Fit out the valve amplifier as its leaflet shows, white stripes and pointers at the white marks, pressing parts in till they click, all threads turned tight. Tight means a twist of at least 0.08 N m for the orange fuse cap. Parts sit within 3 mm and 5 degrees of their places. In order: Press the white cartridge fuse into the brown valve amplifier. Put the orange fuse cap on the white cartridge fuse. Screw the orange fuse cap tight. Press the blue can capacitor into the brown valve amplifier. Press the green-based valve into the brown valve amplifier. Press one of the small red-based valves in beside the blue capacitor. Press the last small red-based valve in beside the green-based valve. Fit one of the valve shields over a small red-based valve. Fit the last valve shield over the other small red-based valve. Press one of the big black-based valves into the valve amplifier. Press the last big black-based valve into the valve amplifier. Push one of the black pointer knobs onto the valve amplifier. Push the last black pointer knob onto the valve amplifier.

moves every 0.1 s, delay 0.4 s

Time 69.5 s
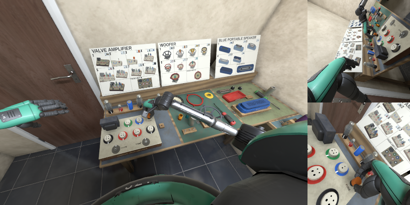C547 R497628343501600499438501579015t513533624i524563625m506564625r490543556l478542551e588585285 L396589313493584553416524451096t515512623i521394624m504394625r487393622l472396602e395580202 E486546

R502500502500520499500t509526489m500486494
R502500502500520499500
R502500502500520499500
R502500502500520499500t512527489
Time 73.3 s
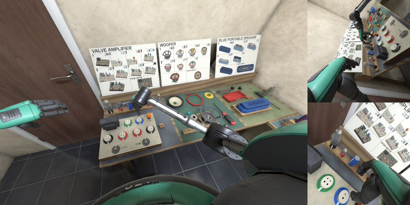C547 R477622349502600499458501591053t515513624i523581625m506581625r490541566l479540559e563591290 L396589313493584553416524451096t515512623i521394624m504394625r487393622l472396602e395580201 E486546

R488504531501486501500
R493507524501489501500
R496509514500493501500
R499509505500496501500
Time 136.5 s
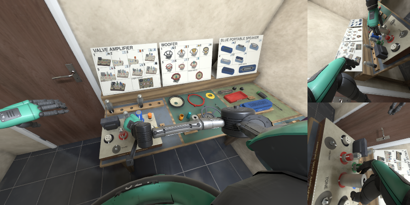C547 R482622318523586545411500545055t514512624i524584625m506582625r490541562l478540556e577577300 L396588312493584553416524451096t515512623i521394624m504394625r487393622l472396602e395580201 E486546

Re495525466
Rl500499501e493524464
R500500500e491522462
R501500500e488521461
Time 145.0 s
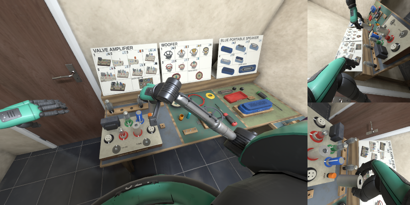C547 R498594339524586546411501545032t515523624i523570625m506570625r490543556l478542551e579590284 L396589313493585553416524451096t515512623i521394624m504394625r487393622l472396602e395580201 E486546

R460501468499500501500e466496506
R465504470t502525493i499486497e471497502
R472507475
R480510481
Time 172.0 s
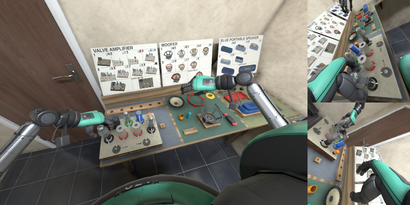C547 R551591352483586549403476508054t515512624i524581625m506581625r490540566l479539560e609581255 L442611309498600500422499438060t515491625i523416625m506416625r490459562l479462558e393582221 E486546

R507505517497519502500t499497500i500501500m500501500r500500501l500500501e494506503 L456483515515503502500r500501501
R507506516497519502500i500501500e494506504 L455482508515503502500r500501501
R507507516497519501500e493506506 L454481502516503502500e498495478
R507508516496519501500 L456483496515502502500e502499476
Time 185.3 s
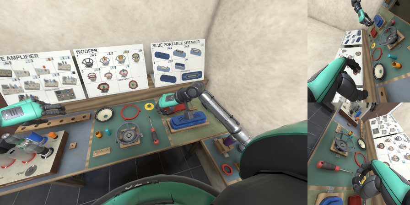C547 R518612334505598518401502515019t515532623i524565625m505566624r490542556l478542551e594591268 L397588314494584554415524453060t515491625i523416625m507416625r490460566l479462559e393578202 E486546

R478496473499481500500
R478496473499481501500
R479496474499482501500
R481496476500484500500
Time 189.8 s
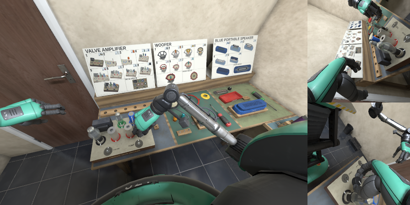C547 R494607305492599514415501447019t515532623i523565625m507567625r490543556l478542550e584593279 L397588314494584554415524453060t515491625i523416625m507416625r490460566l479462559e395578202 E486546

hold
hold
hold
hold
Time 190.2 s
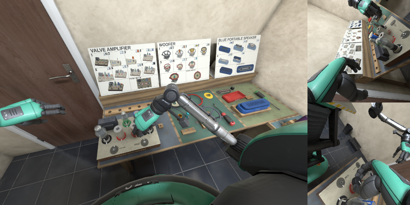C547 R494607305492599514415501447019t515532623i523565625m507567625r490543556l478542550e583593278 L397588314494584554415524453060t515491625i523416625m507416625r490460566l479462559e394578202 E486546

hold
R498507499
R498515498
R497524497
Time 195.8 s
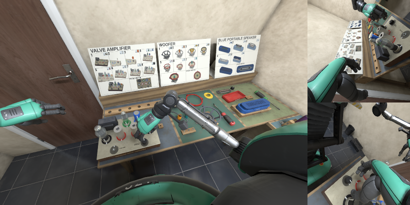C547 R497614307493599512416500445045t515517624i524577626m506577626r490541566l479540559e585593276 L397588314494584554415524453060t515491625i523416625m507416625r490460566l479462559e393578202 E486546

R541502532504513500500
R540504535504515501500
R538505537504515501500
R535505539505515500500
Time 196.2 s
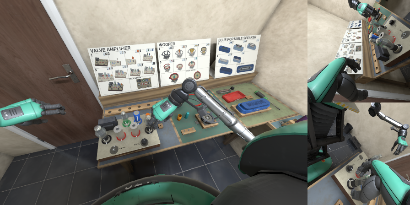C547 R513607317493599513413500451045t515517624i524577626m506577626r490541566l479539559e594587276 L397588314494584554415524453060t515491625i523416625m507416625r490460566l479462559e393578202 E486546

R533505540505515500500
R531505542505515501500
R529505544505515501500
R526505545505516500500
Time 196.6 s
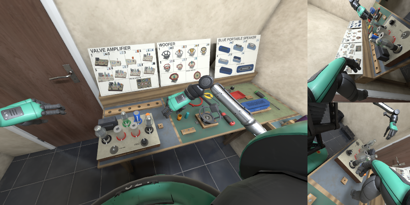C547 R530608332495598520405501470045t515517624i524577626m506577626r490541566l479539559e602583271 L397588314494584554415524453060t515491625i523416625m507416625r490460566l479462559e393578202 E486546

R524505546505516500500
R521505548505515501500
R518504549505515501500
R515504550505516501500
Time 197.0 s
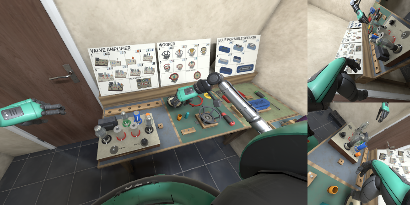C547 R543610350499596527400501492045t515517624i524577626m506577626r490541566l479539559e604582270 L397588314494584554415524453060t515491625i523416625m507416625r490460566l479462559e393578202 E486546

R512503551505516500500
R509504549505515500500
R507504547505514501500
R505505542504512501500
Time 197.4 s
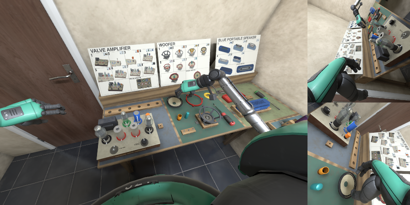C547 R552612370505594533401500514045t515517624i524577626m506577626r490541566l479539559e601582276 L397588314494584554415524453060t515491625i523416625m507416625r490460566l479462559e393578202 E486546

R502506535504510500500
R500506524503507500500
R499508513502504500500
R499506505502502500500
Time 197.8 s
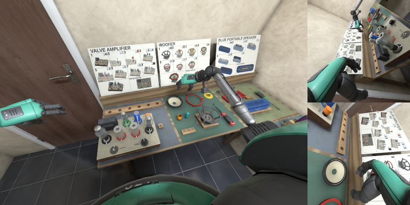C547 R557614390511593536406498534045t515517624i524577626m506577626r490541566l479539559e593581286 L397588314494584554415524453060t515491625i523416625m507416625r490460566l479462559e393578202 E486546

hold
hold
R500500500
hold
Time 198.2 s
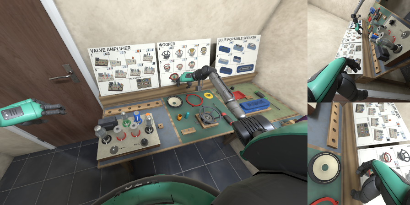C547 R558618399514592537409497542045t515517624i524577626m506577626r490541566l479539559e587580291 L397588314494584554415524453060t515491625i523416625m507416625r490460566l479462559e393578202 E486546

B500499500
B500495500
B500488500
B500482500
B500476500
B500470500
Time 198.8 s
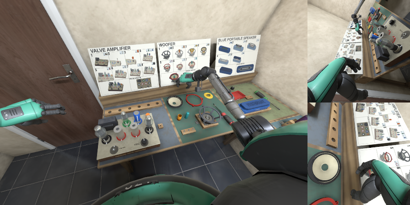C547 R558618399514591538410496543045t515517624i524577626m506577626r490541566l479539559e587580291 L397588314494584554415524453060t515491625i523416625m507416625r490460566l479462559e393578202 E486546

B500464500
B500459500
R501500500 B499454500
B499449500
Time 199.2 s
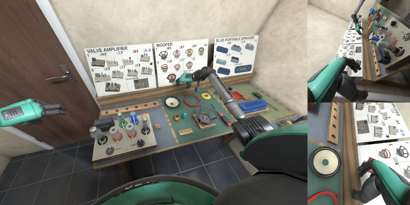C547 R558618399514591538410496543045t515517624i524577626m506577626r490541566l479539559e588581291 L397588314494584554415524453060t515491625i523416625m507416625r490460566l479462559e393578202 E486546

B500446500
B500443500
B500440500
B499437500
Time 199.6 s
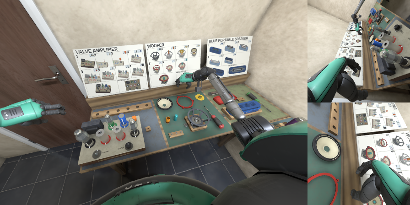C547 R558618399515591538410496543045t515517624i524577626m506577626r490541566l479539559e590581292 L397588314494584554415524453060t515491625i523416625m507416625r490460566l479462559e396578202 E486546

B500436500
B499436499
B500436499
B499436500
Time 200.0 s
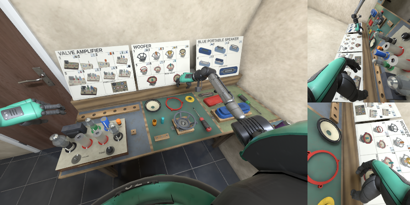C547 R558618399514591538410496543045t515517624i524577626m506577626r490541566l479539559e587581291 L397588314494584554415524453060t515491625i523416625m507416625r490460566l479462559e393578202 E486546

B500438500
B500440500
B500442500
B499444500
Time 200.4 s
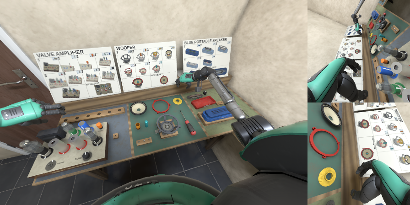C547 R558618399514591538410496543045t515517624i524577626m506577626r490541566l479539559e587581291 L397588314494584554415524453060t515491625i523416625m507416625r490460566l479462559e393578202 E486546

B500449500
B500453500
B500458500
B499462500
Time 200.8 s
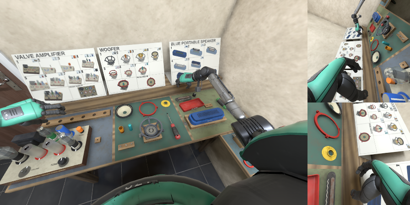C547 R558618399514591538410496543045t515517624i524577626m506577626r490541566l479539559e587581291 L397588314494584554415524453060t515491625i523416625m507416625r490460566l479462559e393578202 E486546

B500468500
B500474500
B500481500
B500487500
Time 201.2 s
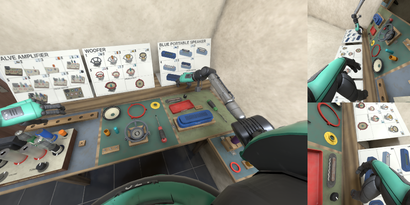C547 R558618399514591538410496543045t515517624i524577626m506577626r490541566l479539559e587581291 L397588314494584554415524453060t515491625i523416625m507416625r490460566l479462559e392578202 E486546

B500493500
hold
hold
hold
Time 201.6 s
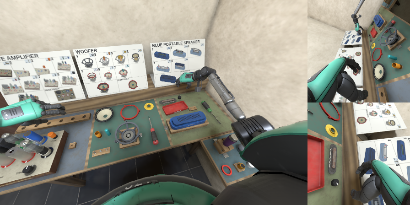C547 R558618399514591538410496543045t515517624i524577626m506577626r490541566l479539559e586581291 L396588314493584554415524453060t515491625i523416625m507416625r490460566l479462559e392578202 E486546

hold
hold
R500506500
R500513501
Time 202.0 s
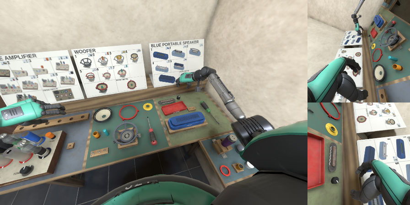C547 R558618399514591538410496543045t515517624i524577626m506577626r490541566l479539559e587581291 L397588314494584554415524453060t515491625i523416625m507416625r490460566l479462559e393578202 E486546

R499521501
R500526501
R500533501
R500535501
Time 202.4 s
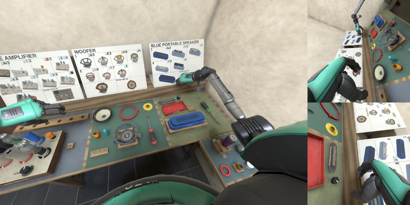C547 R558619399514591539410496543045t515517624i524577626m506577626r490541566l479539559e587581291 L397588314494584554415524453060t515491625i523416625m507416625r490460566l479462559e393578202 E486546

R500531501
R500525500
R499517500
R500511500
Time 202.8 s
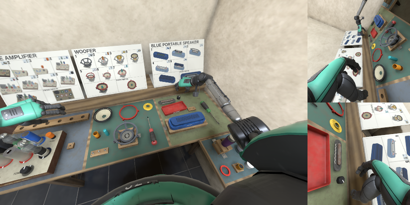C547 R558630399514591538410496543045t515517624i524577626m506577626r490541566l479539559e584582291 L397588314494584554415524453060t515491625i523416625m507416625r490460566l479462559e393578202 E486546

R500505500
hold
hold
hold
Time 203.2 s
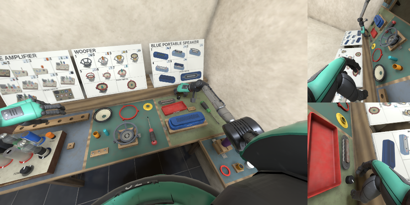C547 R558641399514591538410496542045t515517624i524577626m506577626r490541566l479539559e581584292 L397588314494584554415524453060t515491625i523416625m507416625r490460566l479462559e393578202 E486546

R500507500t500501500i500498500m500499500
R500514500t501509499i499495499m500495499l500500499
R500514500t500502500i500497500m500497500l501500500
R500508500t500505499i500496499m500497499
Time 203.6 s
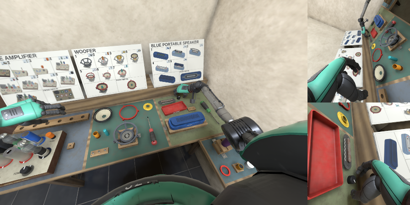C547 R558642399514591538410496542045t515517624i524577626m506577626r490541566l479539559e580584292 L397588314494584554415524453060t515491625i523416625m507416625r490460566l479462559e393578202 E486546

Rt501516497i499490499m500492498r500500498l500501498
Rt500503500i500498500m500498500r500499500l500501500
Rt499495501i500503500m500502501r500500501l500500501
R500500500t499490502
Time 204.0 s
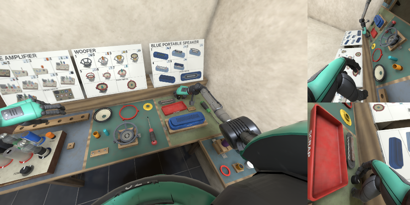C547 R558647399514591538410497542037t516521624i524574625m506574625r490541566l479539559e578584292 L397588314494584554415524453060t515491625i523416625m507416625r490460566l479462559e393578202 E486546

Rt500499501i500498500m500498500
Rt500509500i500490500m500491500
Rt500506500i500490500m500490500
Rt500505500i500496500m500495500
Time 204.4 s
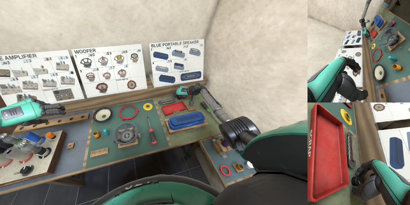C547 R558647399514591538410496542032t515524624i524572625m506572625r490540566l479539559e578584293 L397588314494584554415524453060t515491625i523416625m507416625r490460566l479462559e393578202 E486546

Rt501505499
Rt502517495i499494498m500495497r500500498l500500498
Rt503527490i498489496m499489495r500500497
Rt503529489i498486495m499487494l501500497
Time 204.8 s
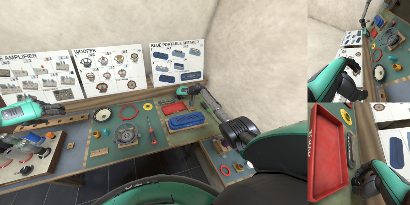C547 R558647399514591538410496542023t515526625i524565625m506564625r490540566l479539560e578584293 L397588314494584554415524453060t515491625i523416625m507416625r490460566l479462559e393578202 E486546

R500499499i498485495m499486494r500500497
R500492499500499500500i498484495r500500497l501501497
R499484498500498500500r500500497
R494476494500496500500i498485495r500500497l500500498
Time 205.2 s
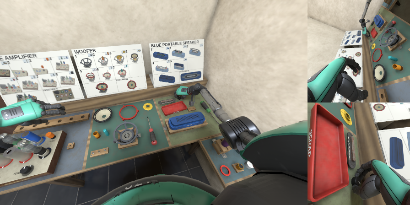C547 R558647399514591538410496542019t515530624i524565625m506564625r490540564l479539558e578584293 L397588314494584554415524453060t515491625i523416625m507416625r490460566l479462559e393578202 E486546

R488473487499494500500m501488495r500500497l500500498
R478474477499492500500
R471479468499491500500
R465485462499491500500t502528489r499501498l500501499
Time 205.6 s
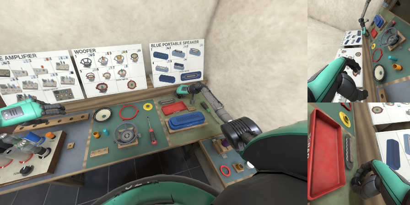C547 R557643399514591539409496541019t515530624i524564625m505563625r490540560l479540554e579584292 L397588314494584554415524453060t515491625i523416625m507416625r490460566l479462559e393578202 E486546

R464490461499491500500
R463493461499490500500
R463495460498490500500r500502499l500501499
R463495460498490500500
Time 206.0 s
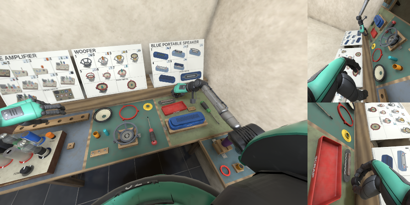C547 R547633389510591539405497530019t515530624i525564625m507564625r491540558l479540553e585586286 L397588314494584554415524453060t515491625i523416625m507416625r490460566l479462559e393578202 E486546

R463495460498490500500
R463495461499491500500
R463494461499491501500
R463494461499490501500
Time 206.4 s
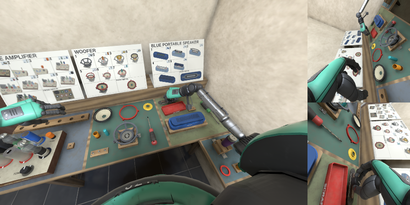C547 R532630372505592539402498517019t515530624i525564625m507564625r490542556l478542551e588590278 L397588314494584554415524453060t515491625i523416625m507416625r490460566l479462559e393578202 E486546

R464493461499490500500
R464494461498490500500e491508494
R463494461498491500500
R463494461499491500500
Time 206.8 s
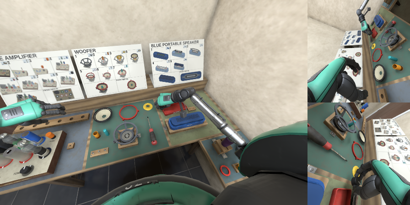C547 R516628356499592538400498504019t515530624i525564625m507564625r490543556l478542551e589592273 L397588314494584554415524453060t515491625i523416625m507416625r490460566l479462559e393578202 E486546

R464493461499490500500
R464494461499490500500
R464494462499491500500
R463494461499491500500e479508498
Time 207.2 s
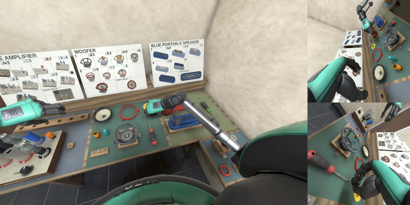C547 R500625340494593536400498490019t515530624i525564625m507564625r490543556l478542551e585595271 L397588314494584554415524453060t515491625i523416625m507416625r490460566l479462559e393578202 E486546

R463494461499490501500t504528489i497485495e477508498
R463496461498490501500e477507498
R464496461499491500500e476506500
R466496463499491500500e476505500
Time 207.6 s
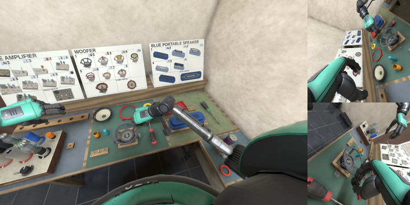C547 R485623324490593534403498477019t515530624i525564625m507564625r490543556l478542551e580597271 L397588314494584554415524453060t515491625i523416625m507416625r490460566l479462559e393578202 E486546

R469496466499491500500e477504499
R474497472499493500500
R478498477499495500500
R485499484499496500500
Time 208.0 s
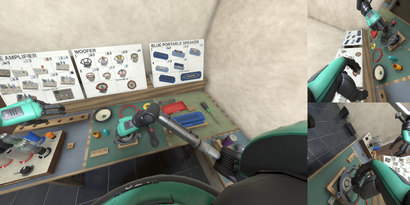C547 R469621308485594531407497464019t515530624i524564625m507564625r490543556l478542551e570600270 L397588314494584554415524453060t515491625i523416625m507416625r490460566l479462559e393578202 E486546

R491499490
R496500495500499501500
hold
hold
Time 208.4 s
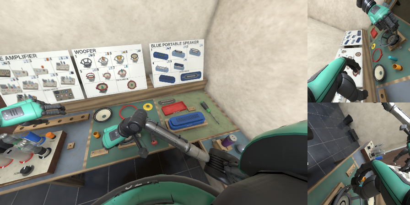C547 R458620296483594528411497455019t516530624i524564625m507564625r490543556l478542551e561602270 L397588314494584554415524453060t515491625i523416625m507416625r490460566l479462559e393578202 E486546

hold
B500501500
B500504500
B500509500
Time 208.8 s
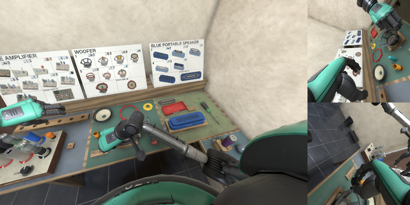C547 R457620295482594528411496454019t516530624i524564625m507564625r490543556l478542551e560602270 L397588314494584554415524453060t515491625i523416625m507416625r490460566l479462559e393578202 E486546

B500515500
B500520499
B500525499
B500530499
B501535500
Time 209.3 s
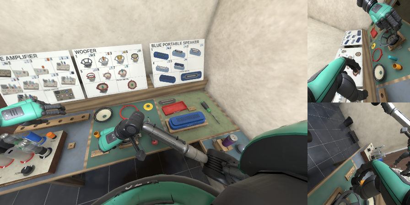C547 R457620294481594528411496454019t516530624i524564625m507564625r490543556l478542551e559602269 L396588314493584554415524453060t515491625i523416625m507416625r490460566l479462559e392578202 E486546

R499499500 B501539499
B501542499
B500546499
B500549499
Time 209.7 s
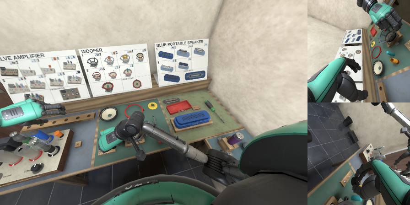C547 R457620295481594528411496454019t516530624i524564625m507564625r490543556l478542551e559602270 L397588314494584554415524453060t515491625i523416625m507416625r490460566l479462559e392578202 E486546

B500552499
B501554499
B501556499
B501557499
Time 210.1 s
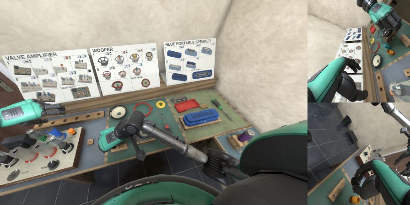C547 R457620295481594528411496454019t516530624i524564625m507564625r490543556l478542551e559602270 L397588314494584554415524453060t515491625i523416625m507416625r490460566l479462559e393578202 E486546

B500558499
B500559498
B501559498
B501558499
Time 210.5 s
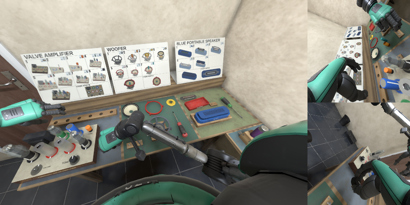C547 R457620295481594528411496454019t516530624i524564625m507564625r490543556l478542551e560602270 L397588314494584554415524453060t515491625i523416625m507416625r490460566l479462559e393578202 E486546

B501557499
B500556499
B501554499
B500551499
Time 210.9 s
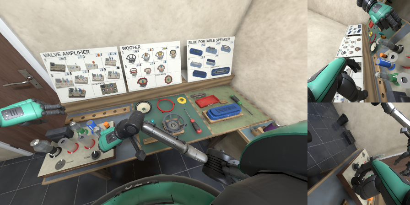C547 R457620295481594528411496454019t516530624i524564625m507564625r490543556l478542551e560602270 L397588314494584554415524453060t515491625i523416625m507416625r490460566l479462559e393579202 E486546

B501548499
B500545499
B501542499
B500538499
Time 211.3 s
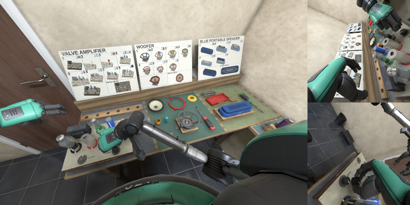C547 R457620295482594528411496454019t516530624i524564625m507564625r490543556l478542551e560602270 L397589314494584554415524453060t515491625i523416625m507416625r490460566l479462559e393578202 E486546

B500533499
B500528499
B501524500
B500519500
